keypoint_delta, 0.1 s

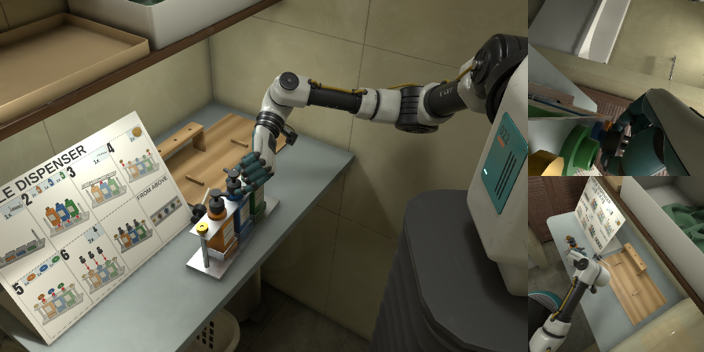R -62 654 770, -77 51 -38, 44 1 -90, 16, tips 14 25 124, 15 67 125, 7 45 62, -10 42 56, -22 42 51. Base. Camera 808, 0 63 77, 100 0 0

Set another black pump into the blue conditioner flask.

R499497500507501487493501514t501514497i502486496m500500500r500500500l501499501 B500500500
